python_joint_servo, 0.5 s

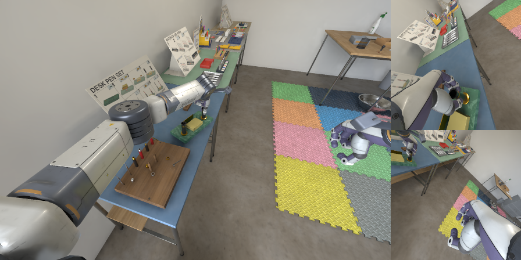R joints 135 76 -125 130 74 -68 56, 470 -300 1012, 0 1 -100, 100 1 0, 11, tips 18 28 107, 18 66 108, 6 43 74, -10 40 66, -21 39 59. L joints 80 6 -85 36 52 -59 52, 795 109 852, -1 0 -100, -97 -23 1, 15, tips 16 -33 124, 24 -62 125, 6 -63 125, -10 -41 58, -21 -40 53. Torso joints 637. Head 12 44. Camera 131 17 1352, 71 15 -69, 21 -98 0
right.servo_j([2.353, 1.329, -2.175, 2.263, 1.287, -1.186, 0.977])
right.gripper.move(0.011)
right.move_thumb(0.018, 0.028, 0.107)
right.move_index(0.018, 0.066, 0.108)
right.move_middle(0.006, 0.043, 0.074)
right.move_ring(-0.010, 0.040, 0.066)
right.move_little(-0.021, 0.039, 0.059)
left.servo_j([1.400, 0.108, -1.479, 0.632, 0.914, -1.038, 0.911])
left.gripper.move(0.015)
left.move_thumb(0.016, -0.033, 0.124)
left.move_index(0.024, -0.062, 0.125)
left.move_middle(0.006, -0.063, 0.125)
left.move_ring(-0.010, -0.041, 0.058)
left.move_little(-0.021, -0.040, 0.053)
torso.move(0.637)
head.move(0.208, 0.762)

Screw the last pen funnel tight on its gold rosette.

right.servo_j([2.353, 1.331, -2.176, 2.263, 1.287, -1.185, 0.976])
right.gripper.move(0.012)
right.move_ring(-0.010, 0.041, 0.066)
left.servo_j([1.378, 0.173, -1.413, 0.677, 1.028, -0.933, 0.570])
left.gripper.move(0.000)
left.move_thumb(0.017, -0.062, 0.111)
left.move_index(0.021, -0.048, 0.120)
left.move_middle(0.005, -0.048, 0.118)
left.move_ring(-0.011, -0.043, 0.056)
left.move_little(-0.021, -0.041, 0.051)
head.move(0.210, 0.762)
